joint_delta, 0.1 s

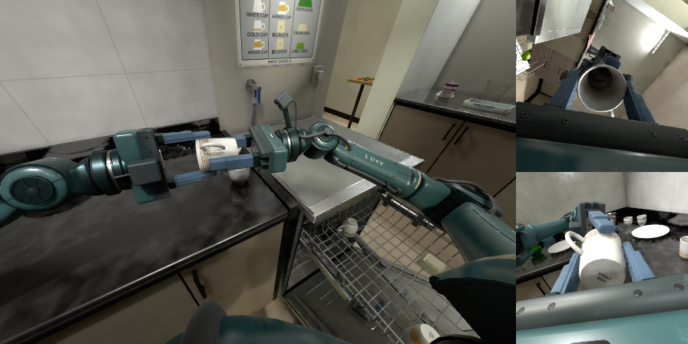R joints 60 50 -53 118 -43 35 127, 400 -12 1060, 1 100 0, 100 -1 1, 58. L joints 78 57 -72 128 110 -15 84, 402 6 1060, 25 -97 -8, 26 -1 96, 61. Torso joints 283. Base. Head -14 37. Camera 114 -21 1225, 78 -19 -60, -24 -97 0

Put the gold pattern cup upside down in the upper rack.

R500500500500500500500494 L497500502500502502498495 B500500500 E501500
